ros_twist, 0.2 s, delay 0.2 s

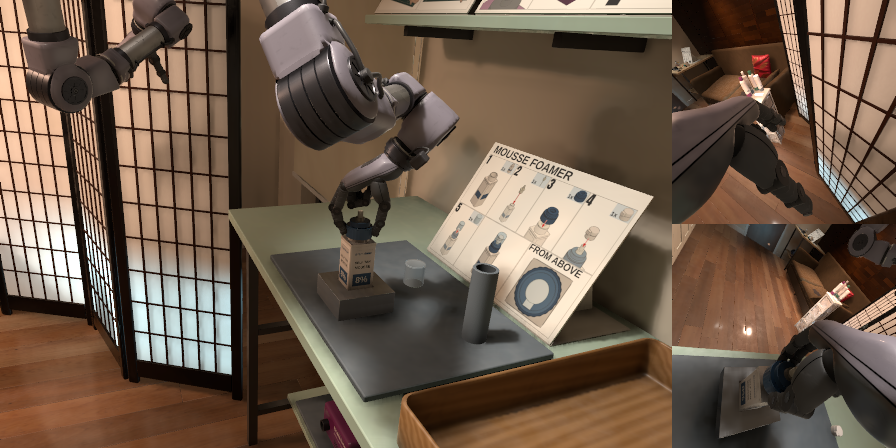R 252 -333 163, 0 -1 -100, -36 93 0, 40, tips 14 19 124, 23 73 125, 5 74 125, -11 40 60, -27 38 55. L 410 416 344, 34 7 -94, 21 -98 0, 96, tips 15 12 123, 26 -105 124, 5 -106 125, -16 -106 122, -40 -102 103. Base. Camera -509 -739 495, 80 48 -36, 53 -84 6

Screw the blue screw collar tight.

right_twist: {linear: {x: 0.001, y: 0.000, z: -0.002}, angular: {x: -0.01, y: -0.03, z: -1.80}}
right_gripper: {position: 0.025}
right_thumb: {thumb_x: 0.000, thumb_y: 0.000, thumb_z: 0.000}
right_index: {index_x: 0.000, index_y: 0.000, index_z: 0.000}
right_middle: {middle_x: 0.000, middle_y: 0.000, middle_z: 0.000}
right_ring: {ring_x: 0.000, ring_y: 0.005, ring_z: -0.009}
right_little: {little_x: 0.000, little_y: 0.005, little_z: -0.009}
left_twist: {linear: {x: 0.000, y: 0.000, z: 0.000}, angular: {x: 0.00, y: 0.00, z: 0.00}}
left_gripper: {position: 0.096}
left_thumb: {thumb_x: 0.000, thumb_y: 0.000, thumb_z: 0.000}
left_index: {index_x: 0.000, index_y: 0.000, index_z: 0.000}
left_middle: {middle_x: 0.000, middle_y: 0.000, middle_z: 0.000}
left_ring: {ring_x: 0.000, ring_y: 0.000, ring_z: 0.000}
left_little: {little_x: 0.000, little_y: 0.000, little_z: 0.000}
cmd_vel: {linear: {x: 0.000, y: 0.000}, angular: {z: 0.00}}
